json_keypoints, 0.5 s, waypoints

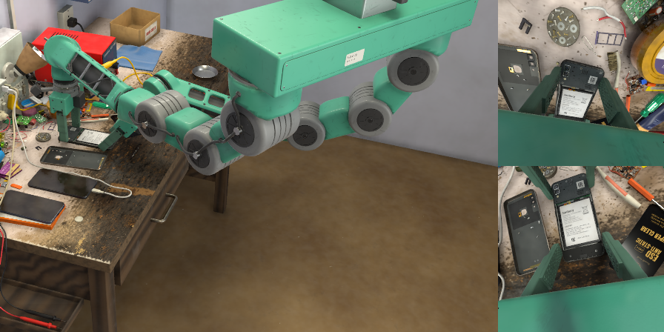R 562 259 12, 50 39 -77, 61 -79 0, 72. L 650 327 12, 0 0 -100, 60 -80 0, 67. Base. Camera -780 998 1051, 58 -56 -59, -64 -76 8
{"right": {"points": [501.7, 212.6, 105.0, 534.2, 295.3, 12.2, 590.2, 222.8, 12.5]}, "left": {"points": [649.9, 326.5, 132.1, 676.0, 292.2, 12.1, 623.8, 361.1, 12.2]}, "base": [0.0, 0.0, 0.000]}

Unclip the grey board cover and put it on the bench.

{"right": {"points": [499.8, 211.4, 97.8, 534.7, 289.8, 4.4, 584.6, 224.8, 4.5]}, "left": {"points": [648.9, 326.1, 142.3, 674.3, 292.6, 22.3, 623.3, 359.9, 22.4]}, "base": [-0.2, 0.0, 0.000]}
